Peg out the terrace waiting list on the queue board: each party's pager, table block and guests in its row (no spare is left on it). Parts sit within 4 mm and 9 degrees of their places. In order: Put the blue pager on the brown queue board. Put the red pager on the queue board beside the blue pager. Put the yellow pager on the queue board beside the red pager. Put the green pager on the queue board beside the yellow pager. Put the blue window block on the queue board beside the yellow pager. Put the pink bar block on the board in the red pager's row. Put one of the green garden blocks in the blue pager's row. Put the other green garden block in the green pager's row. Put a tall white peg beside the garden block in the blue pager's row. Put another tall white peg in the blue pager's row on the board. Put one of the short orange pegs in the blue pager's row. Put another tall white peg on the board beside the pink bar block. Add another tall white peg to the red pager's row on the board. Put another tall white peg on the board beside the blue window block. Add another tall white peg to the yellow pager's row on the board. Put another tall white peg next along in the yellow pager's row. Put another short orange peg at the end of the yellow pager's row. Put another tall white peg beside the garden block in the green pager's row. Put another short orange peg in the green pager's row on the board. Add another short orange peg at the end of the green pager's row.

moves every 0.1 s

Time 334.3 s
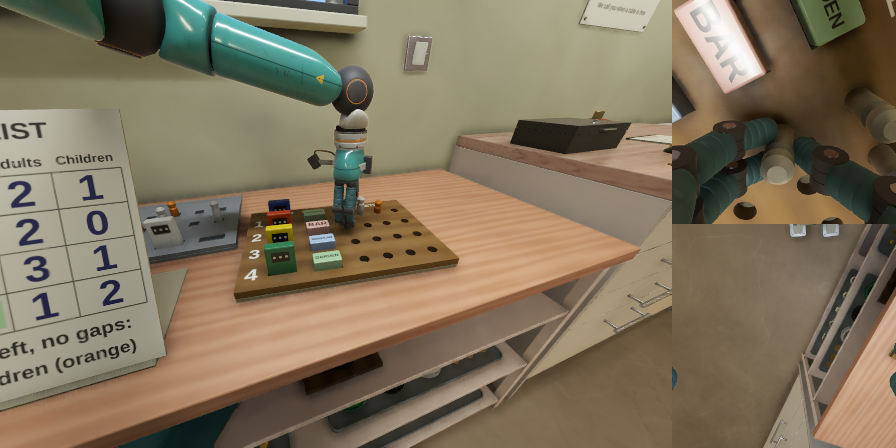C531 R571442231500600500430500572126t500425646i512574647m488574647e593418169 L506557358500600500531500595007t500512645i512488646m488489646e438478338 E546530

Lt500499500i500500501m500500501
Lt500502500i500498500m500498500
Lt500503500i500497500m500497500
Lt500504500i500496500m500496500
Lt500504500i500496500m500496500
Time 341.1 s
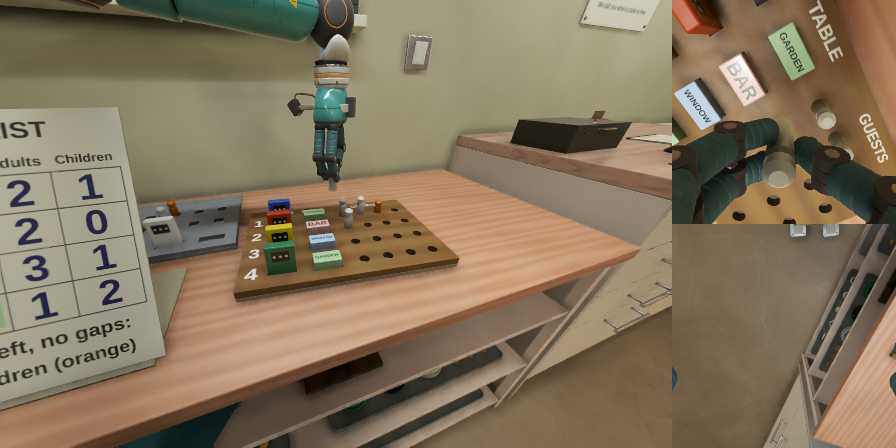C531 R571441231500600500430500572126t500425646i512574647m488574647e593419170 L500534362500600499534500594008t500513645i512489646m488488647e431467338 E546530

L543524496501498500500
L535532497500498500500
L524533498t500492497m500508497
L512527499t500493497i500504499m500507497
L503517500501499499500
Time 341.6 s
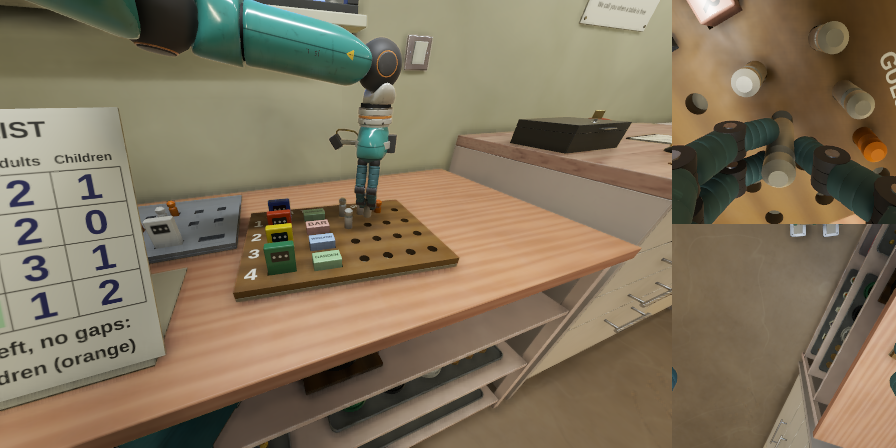C531 R571441231500600500430500572126t500425646i512574647m488574647e593419170 L517549361500600499532501595008t500513645i512489646m488488647e448478338 E546531

L500508500
L500502499500500500500
hold
hold
L500501500
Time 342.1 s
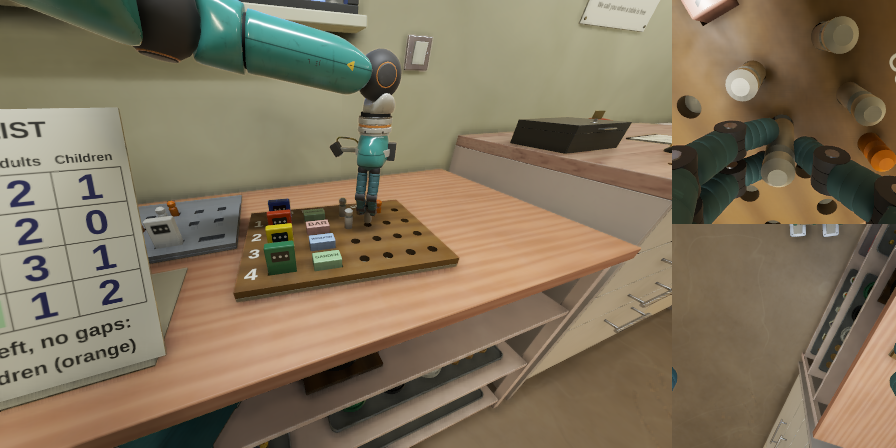C531 R571441231500600500430500572126t500425646i512574647m488574647e593419170 L517551361500600500531500595007t500513645i512489646m488488647e448479338 E546530

L500502499
L500504499
L500505499
L500506500
L500506500
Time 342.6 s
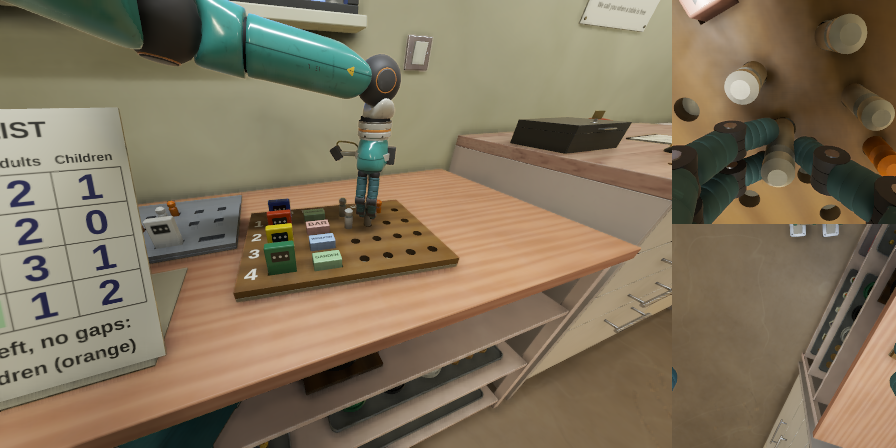C531 R571441231500600500430500572126t500425646i512574647m488574647e593419170 L517553361500600500531500595007t500513645i512489646m488488647e448480338 E546530

L500505500
L500505500
L500505500
L500506500
L500504500
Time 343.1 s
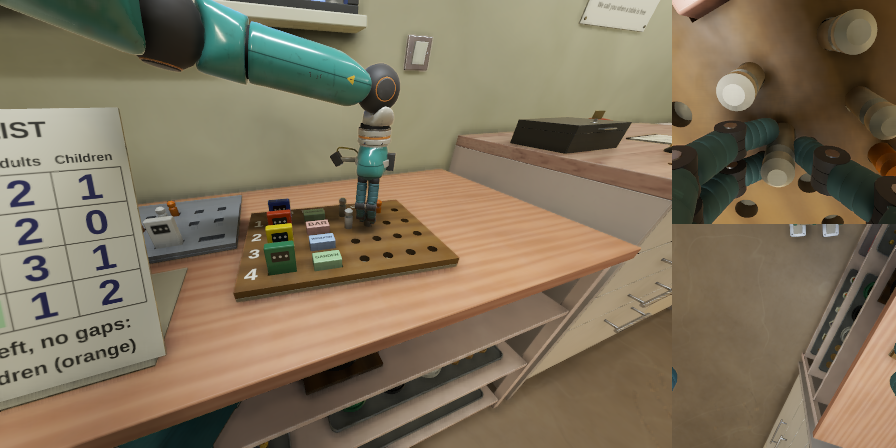C531 R571441231500600500430500572126t500425646i512574647m488574647e593419170 L517556361500600500531500595007t500513645i512489646m488488647e449481337 E546530

L500502500
Li500505498
Li500504498
Li500505498m500508497
Lt500496498i500502499m500504498
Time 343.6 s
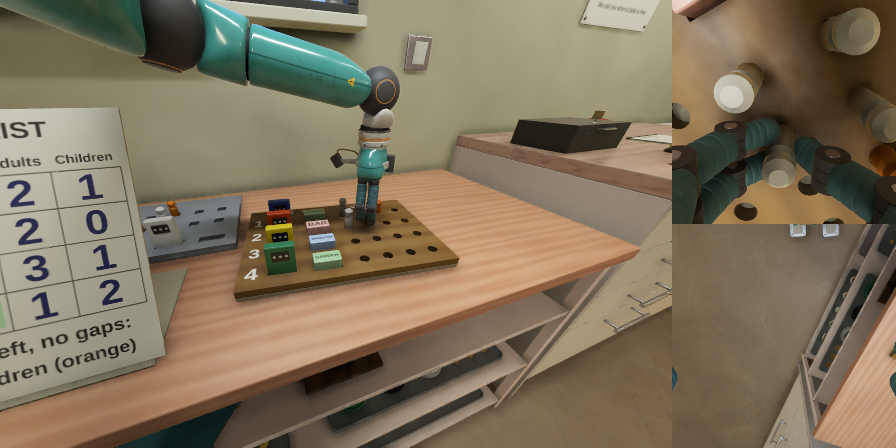C531 R571441231500600500430500572126t500425646i512574647m488574647e593419170 L517557361500600500531500595007t500513645i512489646m488489646e449482337 E546530

Lt500499500i500500501m500500501
Lt500501500i500498500m500498500
Lt500503500i500497500m500497500
Lt500504500i500496500m500496500
Li500496500m500496500
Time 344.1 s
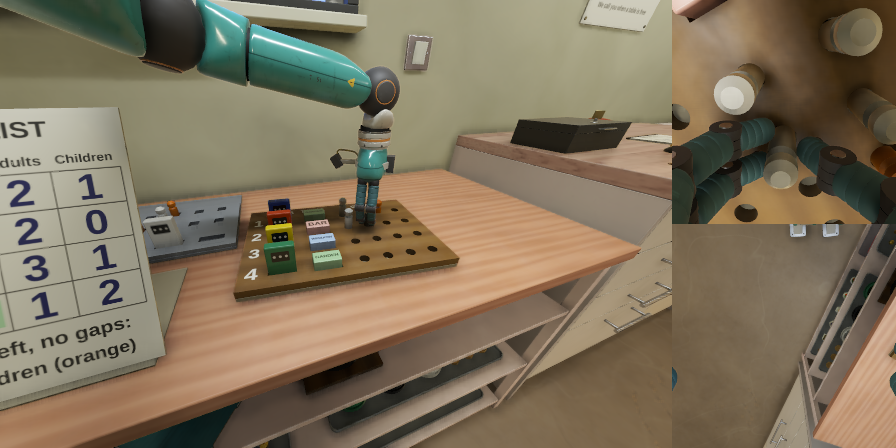C531 R571441231500600500430500572126t500425646i512574647m488574647e594419170 L517557361500600500531500595015t500517645i512486646m488485647e449482337 E546530

Li500496500m500496500
Lt500501500
L500494500t500501500
L500484500i500498501
L498471500
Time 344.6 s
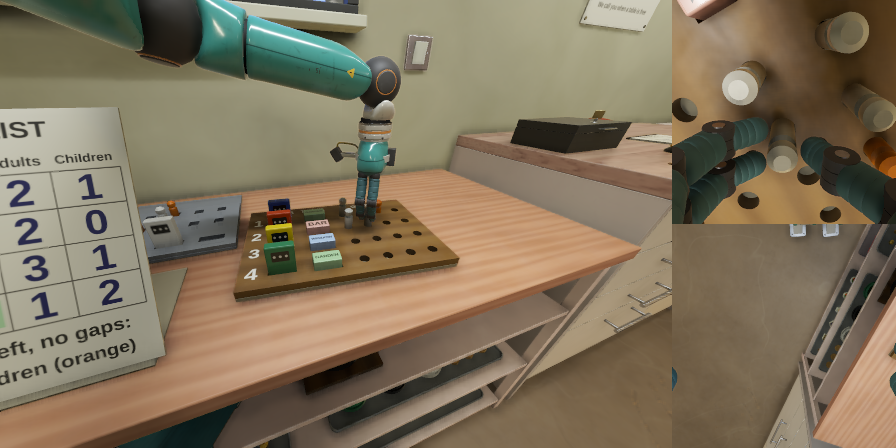C531 R571441231500600500430500572126t500425646i512574647m488574647e593419170 L517552361500600500531500595020t500519645i512482646m488482647e448480338 E546530

L493459500t500501500
L480462501500499500500
L461479503
L447495503499499500500
L443500503
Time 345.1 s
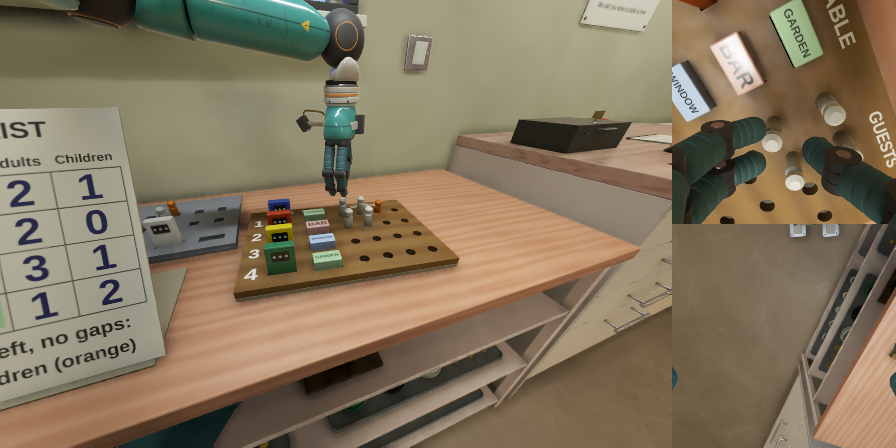C531 R571441231500600500430500572126t500425646i512574647m488574647e593419170 L499540361500600500530500595021t500520645i512481647m488482647e432470338 E546530

L443502503500499500500
L444503503500499500500
L445503502499499500500
L444502503
L443503503500499500500
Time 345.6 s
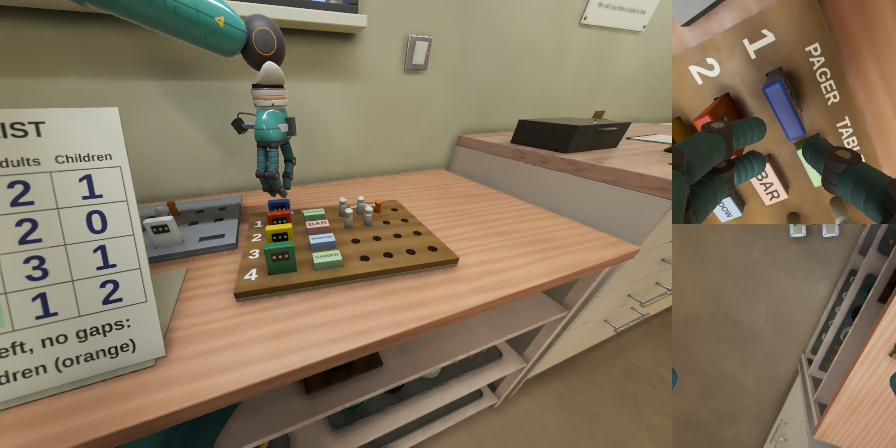C531 R571441231500600500430500572126t500425646i512574647m488574647e593419169 L468541363501600500528500596021t500520645i512481647m488482647e408460330 E546530

L443503503500498500500
L444503503
L444502503500499501500
L443503503500499501500
L443503502500498500500
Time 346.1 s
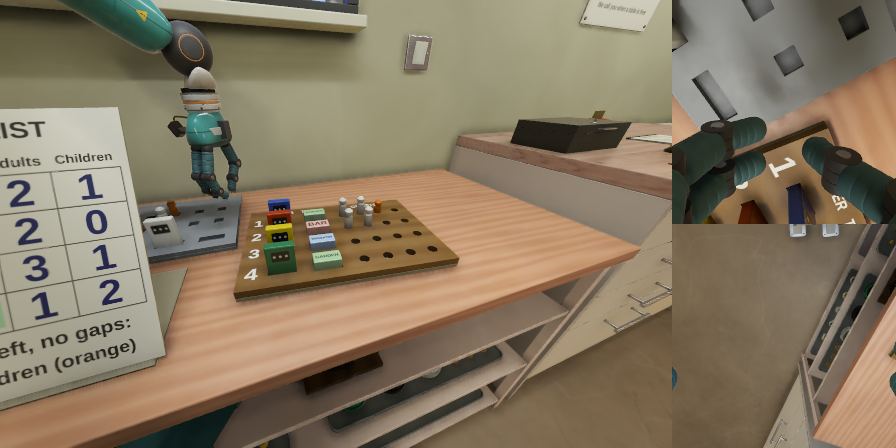C531 R571441231500600500430500572126t500425646i512574647m488574647e593419170 L437542364500600500526500597021t500520645i512481647m488482647e395447319 E546530

L443503503
L444502503500499501500
L444502503500499501500
L443503503e493493490
L443503502500499500500
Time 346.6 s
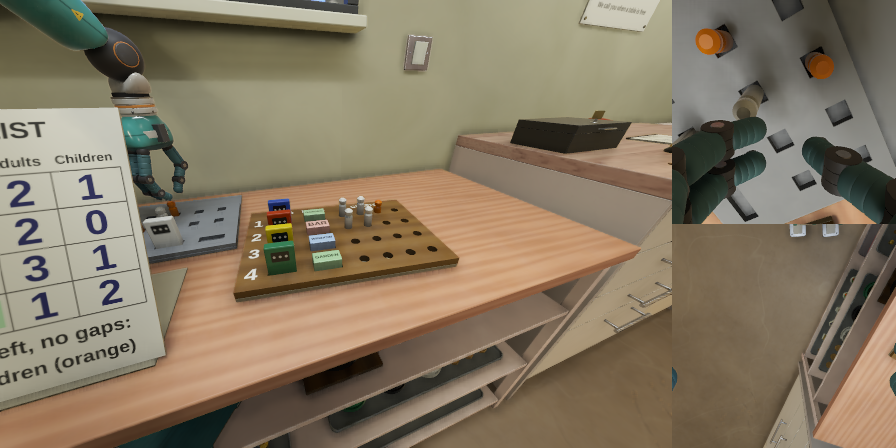C531 R571441231500600500430500572126t500425646i512574647m488574647e593419169 L407544366501600500523500597021t500520645i512481647m488482647e391439312 E546531

L444503502
L443503502500499501500
L445502503
L453502502
L465502501
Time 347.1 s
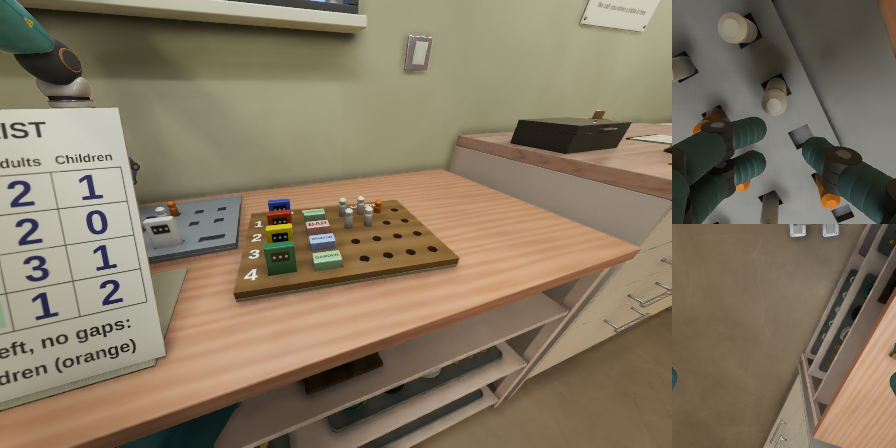C531 R571442231500600500430500572126t500425646i512574647m488574647e593419169 L379545367501600500522500598021t500520645i512481647m488482647e389440311 E546530

L479501501
L491500500
hold
L500500500
hold
L500505500
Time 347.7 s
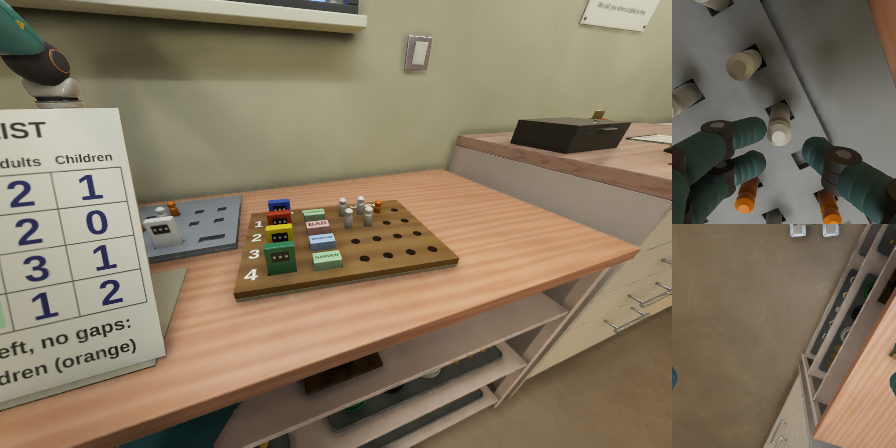C531 R571441231500600500430500572126t500425646i512574647m488574647e593419169 L375545367500600500522500598021t500520645i512481647m488482647e389441311 E546530

L501512499
L501518499
L500522500
L500520500
L500514500
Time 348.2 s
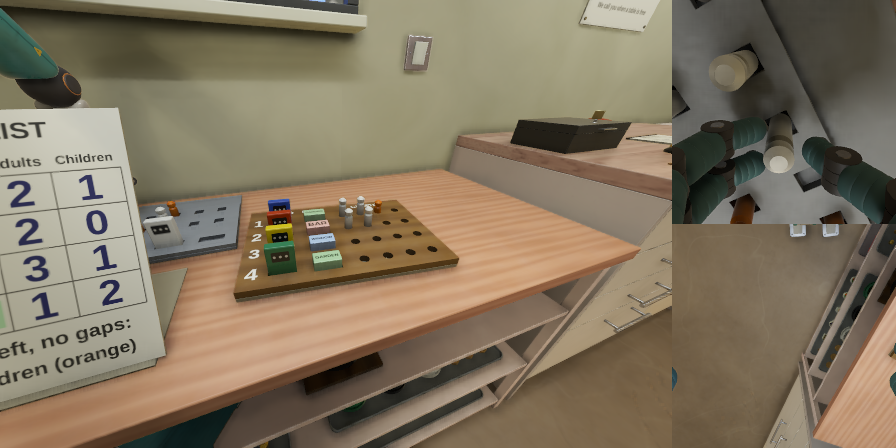C531 R571442231500600500430500572126t500425646i512574647m488574647e593419169 L375554367501600500522500598021t500520645i512481647m488482647e390446315 E546530

L500507500
hold
hold
hold
Lt500496500i500506500m500505500
hold
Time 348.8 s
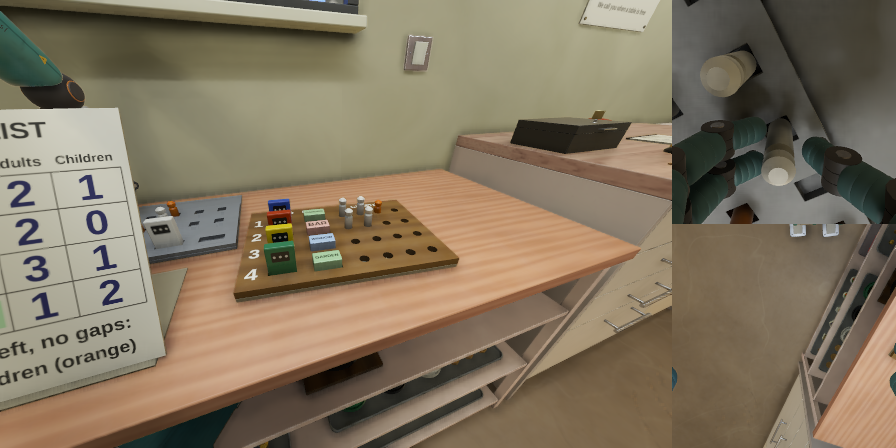C531 R571441231500600500430500572126t500425646i512574647m488574647e593419169 L375556367500600500522500598020t500519645i512482647m488482647e390447315 E546530

Lt500496501i500506500m500505500
Lt500496501i500505500m500505500
Lt500495500
Lt500496498i500504498m500503498
Lt500492496i500507497m500506497
